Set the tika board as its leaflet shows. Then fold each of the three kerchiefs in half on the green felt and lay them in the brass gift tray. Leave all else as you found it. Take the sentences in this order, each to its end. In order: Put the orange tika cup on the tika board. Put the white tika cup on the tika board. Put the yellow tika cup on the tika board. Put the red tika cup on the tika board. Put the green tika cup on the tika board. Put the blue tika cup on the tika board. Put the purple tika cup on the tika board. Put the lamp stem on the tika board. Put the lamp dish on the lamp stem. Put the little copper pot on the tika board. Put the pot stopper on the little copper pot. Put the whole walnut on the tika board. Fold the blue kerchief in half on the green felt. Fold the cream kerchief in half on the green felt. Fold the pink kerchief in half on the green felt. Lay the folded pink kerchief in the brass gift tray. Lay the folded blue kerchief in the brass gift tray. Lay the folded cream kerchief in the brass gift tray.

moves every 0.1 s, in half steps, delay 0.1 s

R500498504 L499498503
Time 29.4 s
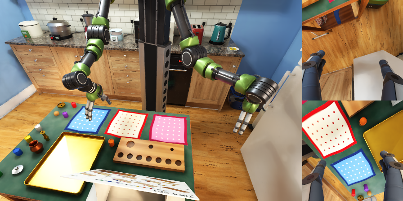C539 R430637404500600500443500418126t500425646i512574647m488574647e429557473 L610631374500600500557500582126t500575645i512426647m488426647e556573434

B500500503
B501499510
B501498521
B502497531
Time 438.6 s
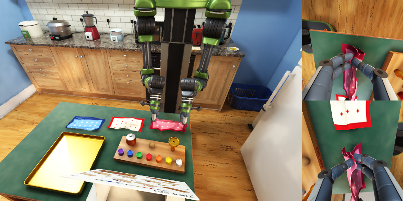C539 R507662409500600500518500598000t500495642i512508644m488508644e497647502 L549662403500600500484500401000t500505641i512493645m488493644e591647485

R502474536 L506472535
R502476538 L506474535500500500500
R502476538 L508476537
R503476540 L509478539
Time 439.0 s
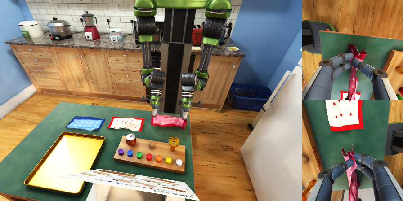C539 R507658414500600500518500598000t500495642i512508644m488508644e497648504 L550658408500600500484500401000t500505641i512493645m488493644e592648487

R503478542 L509478541
R505480544 L509482541
R505484544 L509484543
R505490544 L509488543
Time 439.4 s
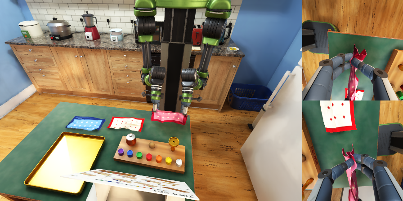C539 R508655420500600500518500598000t500495642i512508644m488508644e497648507 L550655413499600500484500401000t500505641i512493645m488493644e593648490

R505494544 L507492543
R503496544 L507498543
R503498544 L509498541
R505498542 L509500539
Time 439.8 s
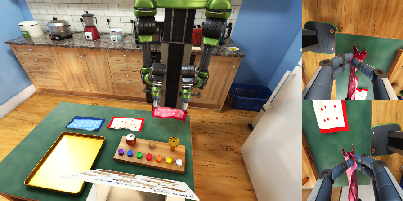C539 R509653427500600500518500598000t500495642i512508644m488508644e497649512 L552653420500600500484500401000t500505641i512493645m488493644e595649494

R504500538 L508500535
R503500530 L507500529
R502500522 L506500521
R500500514 L504500513
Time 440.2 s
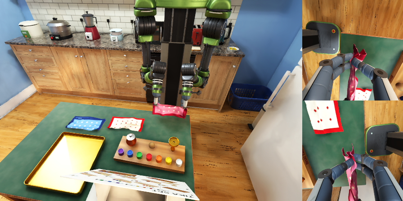C539 R510653433500600500518500598000t500495642i512508644m488508644e496650516 L553653426500600500484500401000t500505641i512493645m488493644e597649498

hold
hold
hold
hold
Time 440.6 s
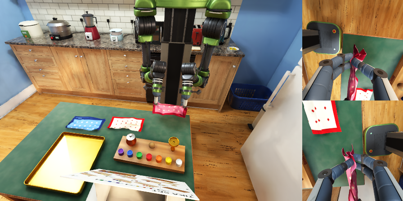C539 R510653434500600500518500598000t500495642i512508644m488508644e495650518 L553653427500600500484500401000t500505641i512493645m488493644e598650499

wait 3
R498504502 L500504502
R498510502 L500510502
R496518501 L502518500
R496524499 L502526498
R495530495 L501530496
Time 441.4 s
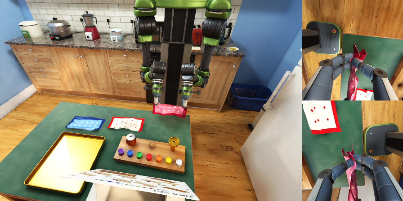C539 R510654434500600500518500598000t500495642i512508644m488508644e495650519 L553654427500600500484500401000t500505641i512493645m488493644e599650499

R495532493 L501532492
R494530487 L500530486
R492528479 L498528478
R491526471 L497526470
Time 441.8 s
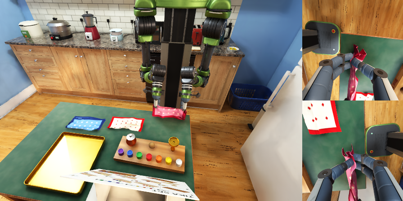C539 R510659433500600500518500598000t500495642i512508644m488508644e494650520 L553659426500600500484500401000t500505641i512493645m488493644e600650501

R490524467 L496524466
R490522465 L496522464
R492522465 L496520464
R492520465 L496520464
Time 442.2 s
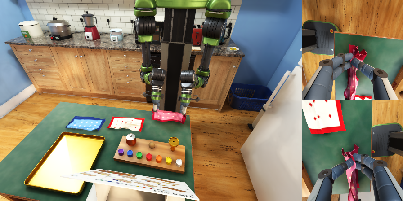C539 R509662429500600500518500598000t500495642i512508644m488508644e495650518 L552662422500600500484500401000t500505641i512493645m488493644e599650499

R492520465 L498520466
R490520467 L498520464
R490518465 L498518466
R490516465 L496518464
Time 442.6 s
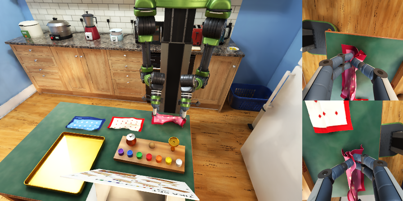C539 R508666422500600500518500598000t500495642i512508644m488508644e496649515 L551666415500600500484500401000t500505641i512493645m488493644e597649496

R492518465 L496518464
R492516465 L496518464
R490516465 L498518464
R490516465 L498516464
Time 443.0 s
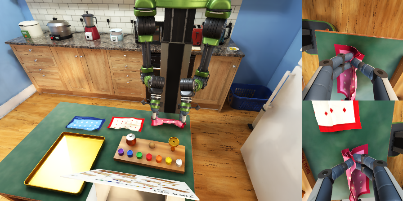C539 R507669417500600500518500598000t500495642i512508644m488508644e496649511 L550669409500600500484500401000t500505641i512493645m488493644e595649493

R490516465 L496514464
R492516465 L496516464
R492516465 L496514464
R492514465 L498514462
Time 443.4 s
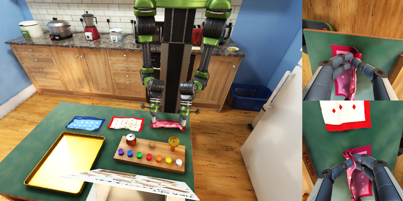C539 R506671411500600500518500598000t500495642i512508644m488508644e496648507 L549671404500600501484500401000t500505641i512493645m488493644e593648489

R490514463 L498514464
R490514463 L498514464
R490514463 L496514464
R493512469 L496514466
